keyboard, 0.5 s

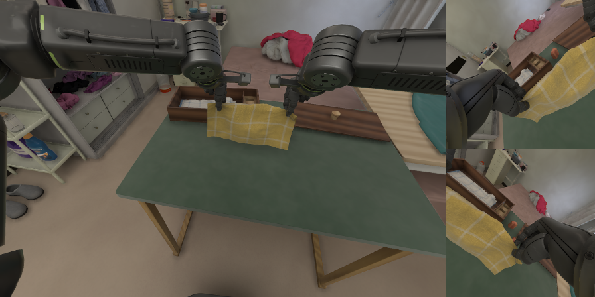R 171 275 404, 1 100 8, 15 -8 99, 0, tips 14 29 104, 19 46 105, 5 37 105, -9 35 48, -18 34 44. L -8 275 431, 2 100 8, -15 8 -99, 0, tips 13 -28 104, 19 -40 104, 6 -39 105, -8 -36 48, -18 -34 44. Base. Camera 480, 0 72 69, 100 0 0

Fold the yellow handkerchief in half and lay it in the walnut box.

R> a88 w79 i6 q2 l1 L> a89 w72 i5 q2 l1
